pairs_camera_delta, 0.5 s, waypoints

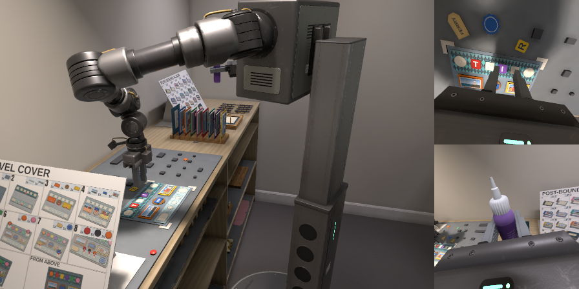R -21 -361 1549, -99 13 7, 1 -38 92, 32. L -268 126 1117, 0 92 38, 32 -36 88, 30. Base. Camera 1467, 0 -93 -38

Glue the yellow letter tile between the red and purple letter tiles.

R: position x=-1 y=+0 z=+1 rotation rx=-0.1 ry=+0.0 rz=+0.0 grip=-32 | L: position x=-38 y=-21 z=+35 rotation rx=+0.1 ry=+8.1 rz=+3.3 grip=+8 | base forward=+0 left=+0 turn_left=+0.0
